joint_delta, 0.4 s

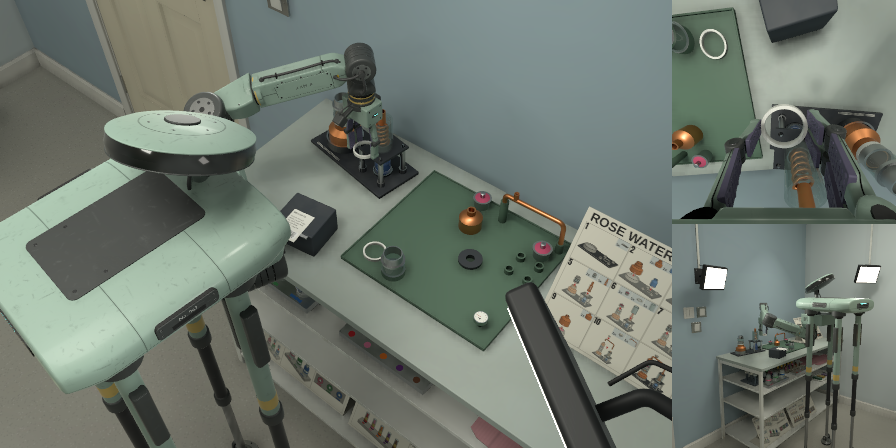R joints -73 109 72 105 -114 -101 -38, 655 122 181, 0 0 -100, -1 100 0, 56. Torso joints 596. Base. Camera -257 -909 1442, 41 53 -75, 74 -67 -7

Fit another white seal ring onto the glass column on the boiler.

R467497500381533452647492 B500500500
